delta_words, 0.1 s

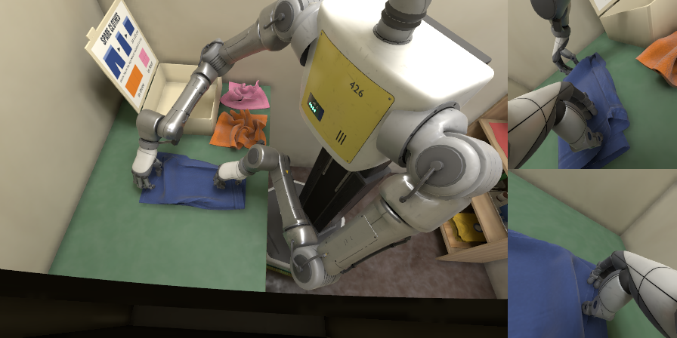R -347 849 436, 0 100 0, -43 0 -90, 35, tips 14 25 134, 25 76 135, 6 76 135, -11 76 131. L -61 846 432, 0 100 0, 100 0 -6, 35, tips 14 -25 134, 25 -76 135, 6 -76 136, -11 -76 131. Base. Camera 1654, 3 87 50, 100 -3 0

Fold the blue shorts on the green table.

R right 2 down 2 away 2 open 1t500500500i500501500r500500500 L down 2t500500500i500500500m500500500 B500500500
